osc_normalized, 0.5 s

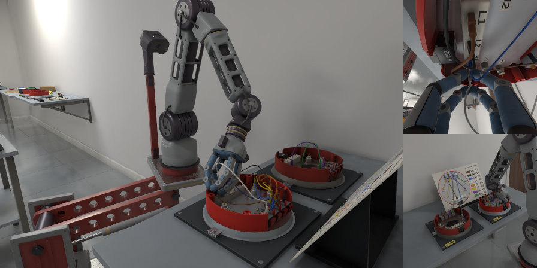R 293 -430 74, -55 -34 -76, 43 -90 9, 4, tips 18 -10 146, 18 10 148, -18 6 148, -18 -7 148. Base. Camera 23 -1037 414, 34 90 -27, 93 -36 -2

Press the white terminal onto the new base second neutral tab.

[0.000, 0.000, 0.000, 0.000, 0.000, 0.000, 1.00, -0.001, 0.025, -0.018, 0.000, -0.041, -0.024, 0.000, -0.077, -0.052, 0.000, 0.077, -0.050, 0.000, 0.000, 0.000]
